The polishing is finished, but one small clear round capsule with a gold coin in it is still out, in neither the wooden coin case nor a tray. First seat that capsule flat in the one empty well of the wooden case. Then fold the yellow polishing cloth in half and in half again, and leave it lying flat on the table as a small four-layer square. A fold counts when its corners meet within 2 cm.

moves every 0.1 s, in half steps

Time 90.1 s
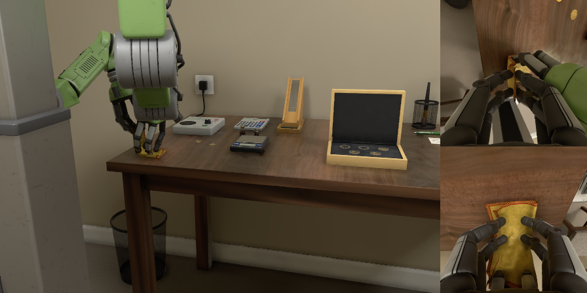C516 R444584548476597507472500404024t518480646i518520646m482520647r482480646e466533467 L436568551529595492592470473000t518508648i518492649m482493648r482509648e389539491

hold
hold
Ri500500501
hold
hold
Rt500500501
hold
hold
hold
Rt501499500
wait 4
Rt500499500
hold
hold
Rt499499501
Ri500501501
hold
hold
hold
Rt500499500
hold
hold
R504494495i500502500
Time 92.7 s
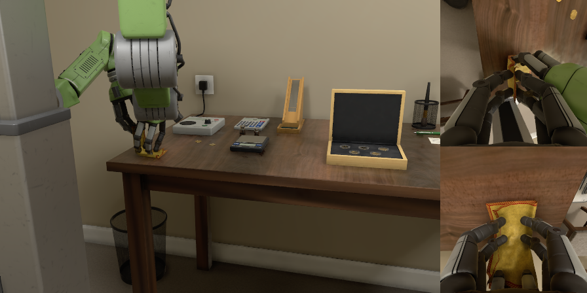C516 R444584548476597507472500404024t518480647i518520647m482520647r482480646e466533467 L436568551529595492592470473000t518508648i518492649m482493648r482509648e389539491

R514484492
R527474490i500501500
R543468485t500501500i500499500 L501498497501500502500t500485493i500522489m500518491r500481491
R559464482 Lt500489495i500517492m500514494r500486494
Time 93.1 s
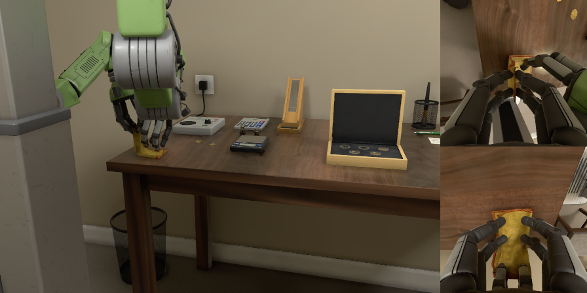C516 R452579545477597507472500404025t518480647i518521647m482520647r482480646e468532465 L436568551528596492592471473000t518508648i518493649m482493648r482509648e390539491

R573458478 Lt500491496i500514494m500510495r500489495
R584458476 L508500497502500511500
R588462475 L520500494507500526500
R591472476 L530498491512500538500
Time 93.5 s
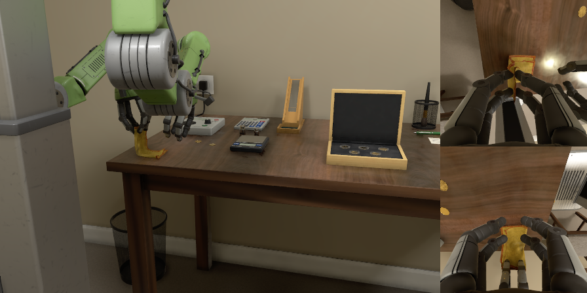C516 R470570541477597507472501404024t518480647i518520647m482520647r482480646e473529462 L439569550516599495595484472000t518508648i518493649m482493647r482508647e393537491

R595480478 L533498489513500544500
R596484480498500497500 L536500487515500547500
R594488481 L536504487516500549500
R594490481 L536506487516500552500
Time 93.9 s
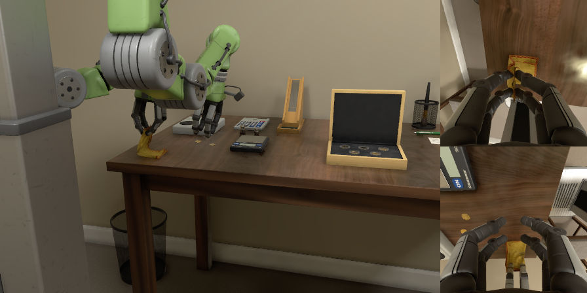C516 R488567537478597507472500404023t518480647i518520647m482520647r482480646e479526462 L445569549484599505595516472000t518508648i518493649m482493647r482508647e405529491

R594488481 L536508487517500553500
R594488481498500497500 L524504490513500539500t500490496i500515493m500512495r500488495
R594490481 L508500495t500489495i500517492m500514494r500486494
R587488481 Lt500491496i500514494m500511496r500489496
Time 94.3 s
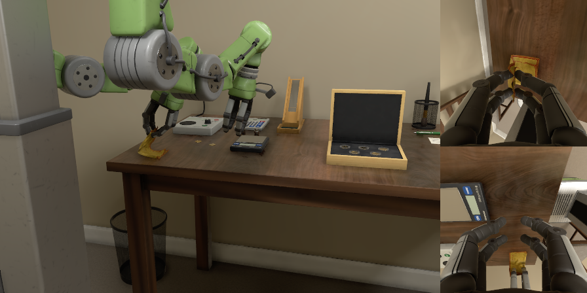C516 R512565533478597506472499404023t518480647i518520647m482520647r482480646e487521463 L450570547458590512586544475000t518508648i518493649m482493648r482508647e416523491

R578488482500500496500 Le493466497
R563490487 Lm500511495
R543494490
R522496493
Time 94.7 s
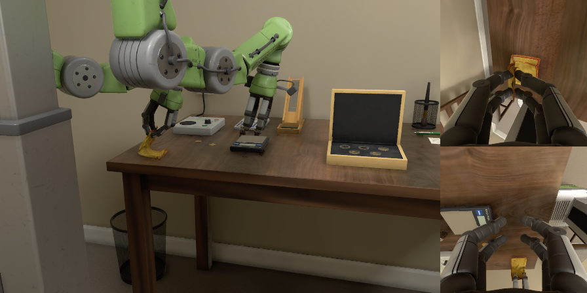C516 R525564530480598505472500404023t518480647i518520647m482520647r482480646e494518465 L450570547458590512586544474000t518508648i518493649m482493648r482508648e416523491

R505498497
hold
R497498499
hold
Le496466498
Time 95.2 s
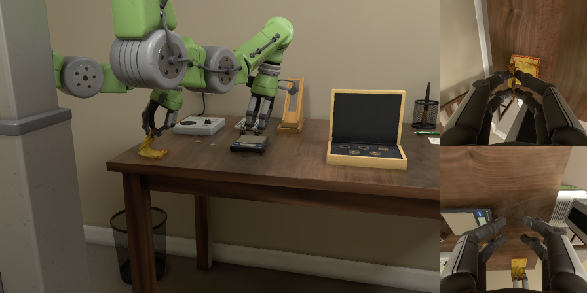C516 R525564530480598505472500404023t518480647i518520647m482520647r482480646e494518465 L450570547458590512586543474000t518508648i518493649m482493648r482508648e416523491

Le496466498
R497498499 L497498499
Le496466498
Le496466498
R496498498e502506503
Re501510502 Lr500489495e501496502
